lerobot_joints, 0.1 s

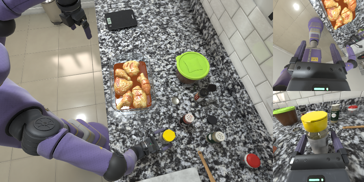R joints 46 75 -119 77 -52 -77 -8, 299 -505 71, 86 -50 0, -50 -86 0, 68. L joints 137 -10 -125 36 148 -105 40, 379 -25 404, 0 0 -100, 0 -100 0, 68. Torso joints 481. Camera 141 -431 828, 34 22 -92, 57 -82 1
{"right_j1.pos": 46.3, "right_j2.pos": 75.1, "right_j3.pos": -119.2, "right_j4.pos": 77.1, "right_j5.pos": -51.7, "right_j6.pos": -76.9, "right_j7.pos": -8.0, "right_grip.pos": 100, "left_j1.pos": 136.7, "left_j2.pos": -10.0, "left_j3.pos": -125.3, "left_j4.pos": 36.0, "left_j5.pos": 148.0, "left_j6.pos": -104.9, "left_j7.pos": 39.5, "left_grip.pos": 100, "t1.pos": 481.2}

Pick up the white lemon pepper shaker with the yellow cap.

{"right_j1.pos": 47.1, "right_j2.pos": 73.5, "right_j3.pos": -118.4, "right_j4.pos": 72.8, "right_j5.pos": -51.3, "right_j6.pos": -73.5, "right_j7.pos": -6.8, "right_grip.pos": 100, "left_j1.pos": 136.7, "left_j2.pos": -10.0, "left_j3.pos": -125.3, "left_j4.pos": 36.0, "left_j5.pos": 148.0, "left_j6.pos": -104.9, "left_j7.pos": 39.5, "left_grip.pos": 100, "t1.pos": 481.2}
